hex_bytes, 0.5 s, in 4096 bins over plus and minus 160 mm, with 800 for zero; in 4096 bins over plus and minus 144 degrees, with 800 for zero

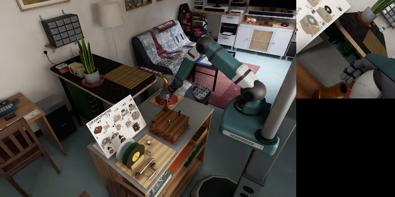R 75 905 1147, 7 100 5, -79 3 62, 44, tips 15 17 124, 24 76 125, 7 77 125. Base. Camera 1107, -4 60 80, 100 7 0

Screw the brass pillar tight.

8277F782C7716B769E9058038248008007DD8008017DD801800800800
